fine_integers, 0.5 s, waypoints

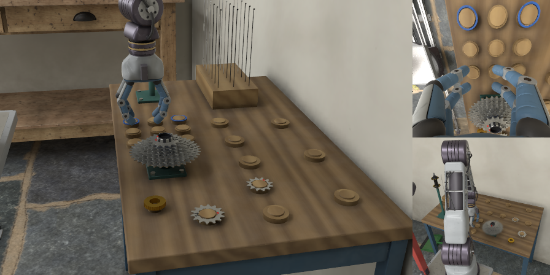R 698 144 71, -1 0 -100, 100 -3 -1, 41, tips 19 -29 147, 18 28 146, -18 28 146, -18 -28 146. Base. Camera 599 -937 519, 20 88 -42, 98 -22 1
69828,14397,7141,-22462,-21842,100,4085,1866,-2853,14653,1842,2832,14634,-1842,2807,14619,-1842,-2845,14640,0,0,0

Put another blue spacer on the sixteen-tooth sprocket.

67559,25356,4259,-22542,-21930,39,3914,1866,-2744,14656,1842,2759,14640,-1842,2736,14625,-1842,-2772,14645,0,-9,-4
